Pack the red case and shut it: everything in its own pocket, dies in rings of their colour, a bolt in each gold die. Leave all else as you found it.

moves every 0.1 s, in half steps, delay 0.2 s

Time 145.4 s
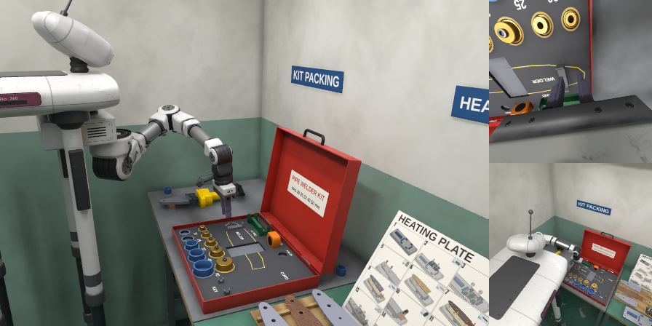C518 R489654565508600504459500591024e427577630

R543502608500506500500
R543502608502506498500
R547502607502506498500
R553502603502506500500
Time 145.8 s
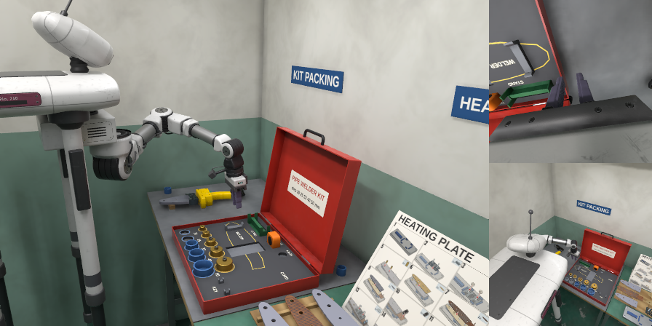C518 R498655588508600502463500593024e419580633

R562504596502506500500
R572504590502506500500
R583502577502506500500
R592502566502506498500
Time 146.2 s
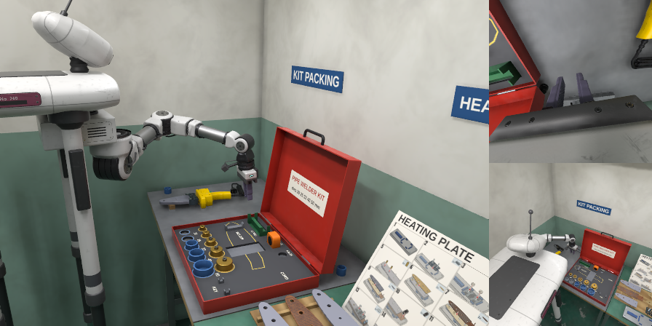C518 R510656608508600502467500595024e419584634

R602502554500506498500
R605502544500506500500
R596502526502506500500
R583502507502506498500
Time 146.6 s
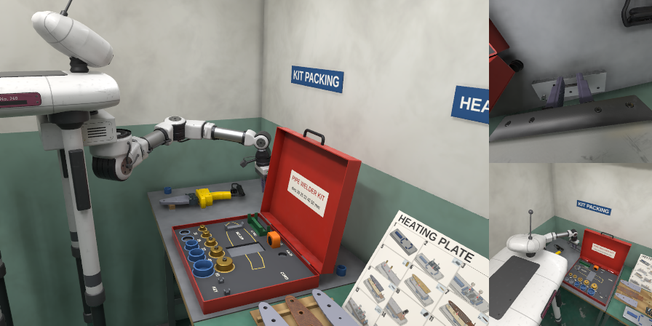C518 R529657622508600501472501596024e432588630

R566502474502504498500
R553504447502504498500
R536512440
R523518452502502500500
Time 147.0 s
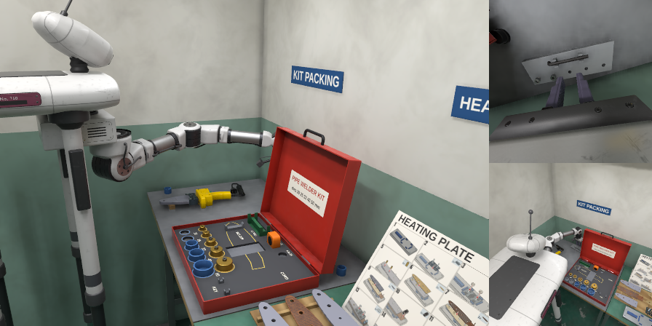C518 R545657621508600501475501597024e449592621

R512514473500502500500
hold
R500500498
hold
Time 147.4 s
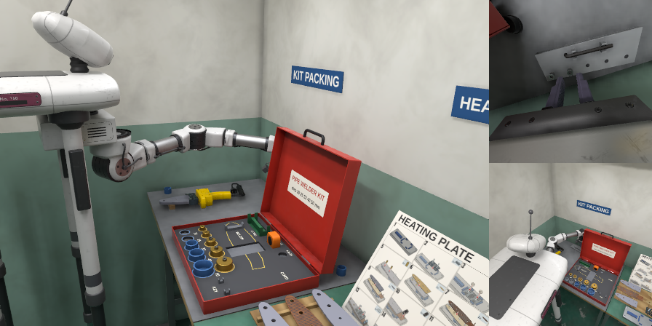C518 R549660613508600502477500597024e454594616

hold
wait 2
R500516500
R498532500
R498538500
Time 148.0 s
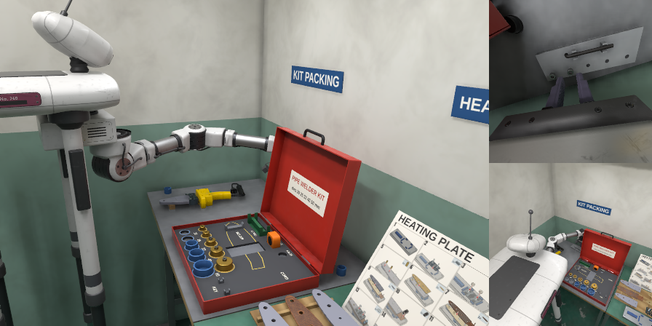C518 R549660612508600502477500597024e454594616

R498528500
R500516500
hold
hold
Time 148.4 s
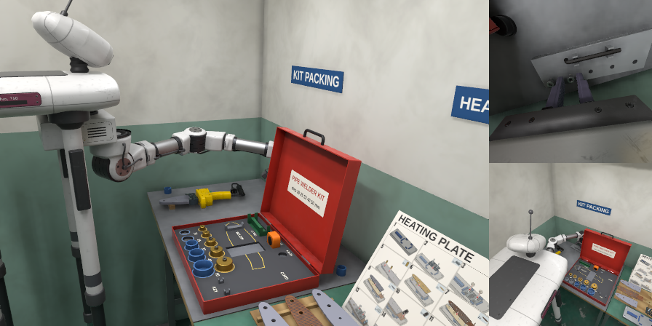C518 R549667612508600502477500597024e454597617

hold
R500500500500500500476
hold
hold
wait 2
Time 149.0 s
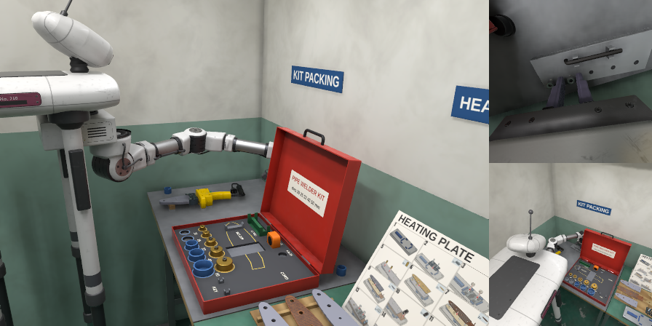C518 R549667612508600502477500597015e454597617

hold
R500488500
R500468500
R496454506500498500500
R491450519500494500500
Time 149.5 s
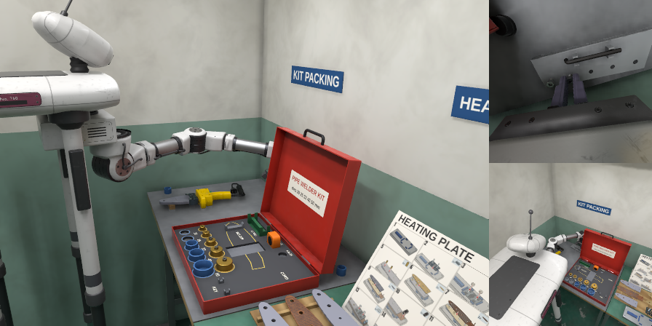C518 R549666612508600502477500597011e454597617

R482458539500488500500
R470474558500484500500
R453488555500484500500
R438494528500484500500
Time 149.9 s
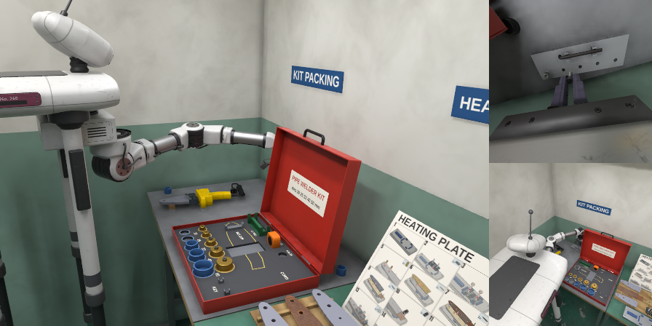C518 R547657618508600502471500596011e452592618

R420496495500482500500
R404496472500478500500
R395494454498476500500
R394496442498476502500
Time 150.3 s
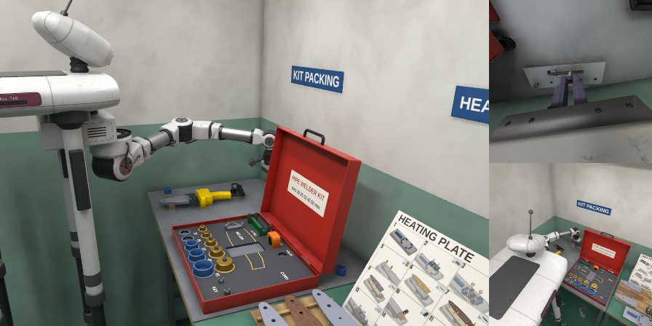C518 R532655622509600504459500591011e440589626

R402496432498476502500
R409496424498474502500
R417494415498474502500
R424494407498476500500
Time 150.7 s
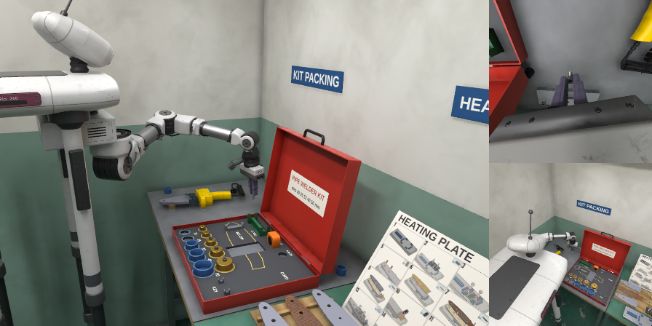C518 R511654610508600506444500583011e422583633

R434494400498476500500
R439496396498474500500
R443496393498474502500
R443494391498476502500
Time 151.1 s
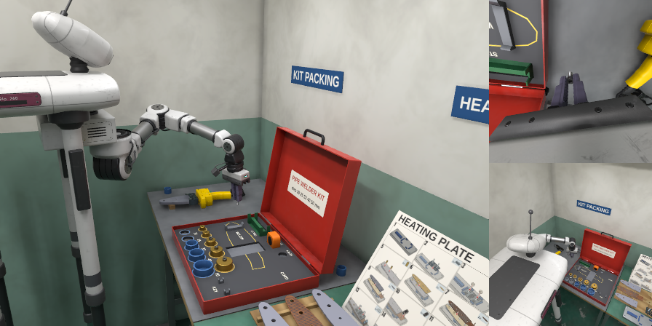C518 R496652592507600507430500571011e415577633

R441494393498476500500
R441494393498476500500e537502490
R443496395498476500500e551520489
R445498395498476500500e563514482
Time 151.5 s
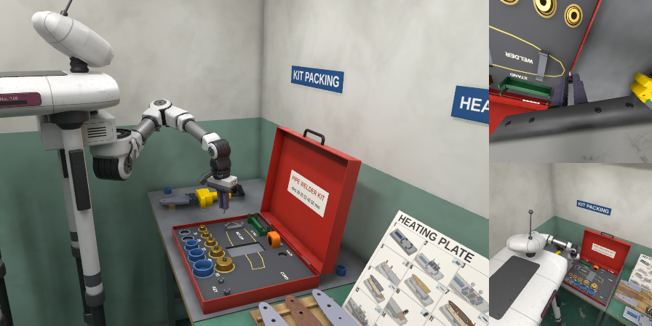C518 R483651570505600507418500557011e419572631

R450502409500478500500e565500474
R462510432500484500500e553496475
R477512459498490502500
R491508483
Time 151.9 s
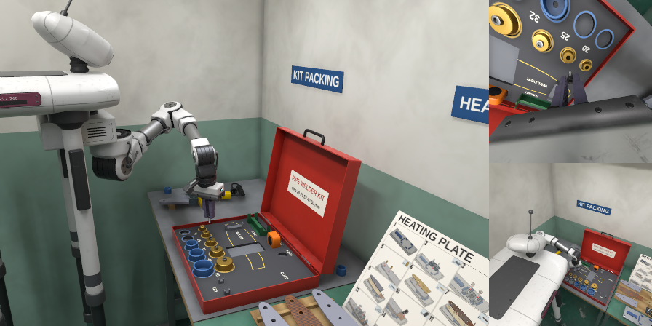C518 R472651551504600509410500544011e431573627

hold
hold
hold
hold
hold
